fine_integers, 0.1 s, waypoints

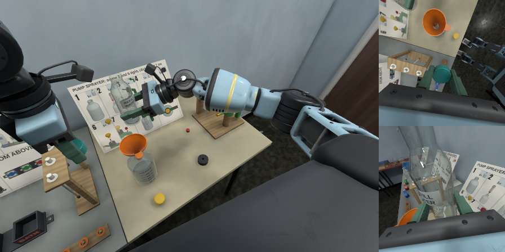R 587 -7 1037, 20 93 -31, 98 -18 8, 55. L 414 101 1108, 2 -2 -100, -97 -23 -1, 37. Base. Head -24 47. Camera 146 -32 1385, 62 -28 -74, -41 -91 0
58713,-739,103668,-15760,-13818,-12200,5493,41415,10071,110800,24659,-19430,362,3741,0,0,0,-4219,8285

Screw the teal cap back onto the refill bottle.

58646,-713,104221,-15855,-13404,-11779,4560,41394,10067,110827,24663,-19468,401,32,11,57,-3,-4064,8287
